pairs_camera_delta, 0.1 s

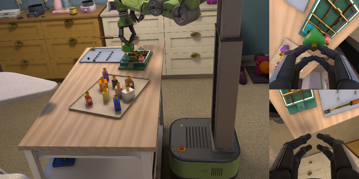R 23 -494 2001, 9 86 50, -88 -16 45, 14, tips 18 -15 146, 18 15 147, -18 15 146, -18 -14 146. L -37 -294 1735, 17 95 25, 94 -23 24, 11, tips 18 13 146, 18 -14 146, -18 -6 143, -18 5 144. Base. Camera 768, -9 -86 -49

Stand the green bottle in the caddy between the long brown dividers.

R: position x=+0 y=+0 z=+0 thumb thumb_x=+0 thumb_y=+0 thumb_z=+0 index index_x=+0 index_y=+0 index_z=+0 middle middle_x=+0 middle_y=+0 middle_z=+0 ring ring_x=+0 ring_y=+0 ring_z=+0 | L: position x=+29 y=-18 z=+38 rotation rx=-0.3 ry=-5.5 rz=-3.5 grip=-11 thumb thumb_x=+0 thumb_y=-13 thumb_z=-6 index index_x=+0 index_y=+19 index_z=-9 middle middle_x=+0 middle_y=+11 middle_z=-5 ring ring_x=+0 ring_y=-11 ring_z=-5 | base forward=+0 left=+0 turn_left=+0.0
